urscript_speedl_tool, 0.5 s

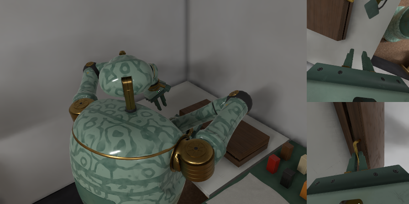R 174 855 971, 63 64 44, 53 -77 36, 8. L -13 743 1073, 24 97 9, -75 25 -61, 25. Base. Camera 923, -4 56 83, 100 7 0

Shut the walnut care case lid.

speedl(in_tool([0.000, -0.023, 0.013, -0.02, 0.01, 0.01]), a=5) # right
rq_move(244) # right
speedl(in_tool([0.000, 0.000, 0.000, 0.00, 0.00, 0.00]), a=5) # left
rq_move(198) # left
set_base([0.000, 0.000, 0.000])
